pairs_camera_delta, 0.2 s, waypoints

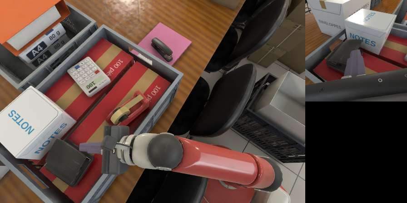R -179 122 470, -93 5 37, 1 -99 17, 0. Camera 808, 2 -35 -94

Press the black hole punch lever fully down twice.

position x=-3 y=+4 z=-1 rotation rx=+0.0 ry=-0.2 rz=-0.3
